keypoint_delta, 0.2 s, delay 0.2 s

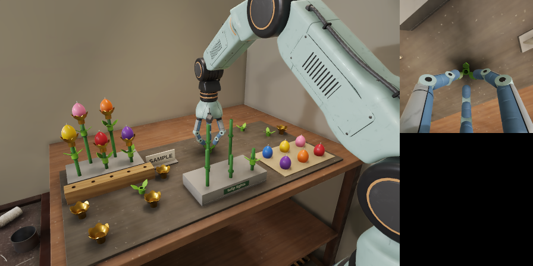R 26 394 812, 0 100 0, -86 0 51, 30, tips 0 -23 146, 20 11 146, -20 11 146. Base. Camera 452, -1 41 91, 100 2 0

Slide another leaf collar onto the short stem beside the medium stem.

R500525499497499502505499497t500502500i498498500m502499500
